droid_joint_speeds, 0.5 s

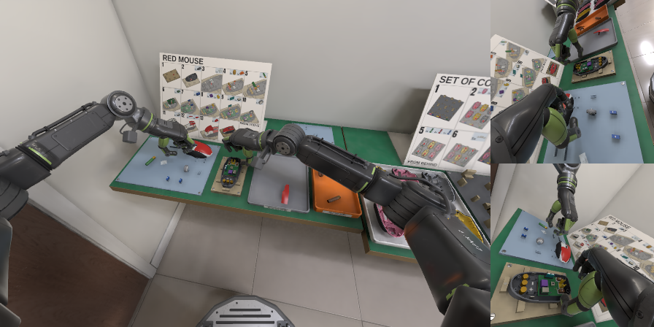R joints 59 27 -67 90 61 -38 4, 558 37 55, 20 31 -93, 55 75 37, 32, tips 15 8 117, 17 67 107, 6 43 74, -10 40 66, -21 39 59. L joints 73 46 -72 75 104 -65 -50, 561 215 59, 1 0 -100, -33 94 -1, 7, tips 17 -31 107, 18 -63 108, 6 -43 74, -10 -40 66, -21 -39 59. Torso joints 380. Base. Head 0 48. Camera 102 1 522, 67 0 -74, 0 -100 0

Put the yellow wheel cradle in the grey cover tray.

[0.28, -0.26, -0.08, -0.56, 0.79, -0.51, -0.94, 0.81, 0.002, 0.028, -0.021, 0.000, -0.004, 0.000, 0.000, 0.002, 0.000, 0.000, 0.002, 0.001, 0.001, -0.002, 0.000, 0.00, 0.00, 0.00, 0.00, 0.00, 0.00, 0.00, 0.92, 0.000, 0.000, 0.000, 0.000, 0.000, 0.000, 0.000, 0.000, 0.000, 0.000, 0.000, 0.000, 0.000, 0.000, 0.000, 0.000, 0.000, 0.000, 0.000, 0.00, 0.00]
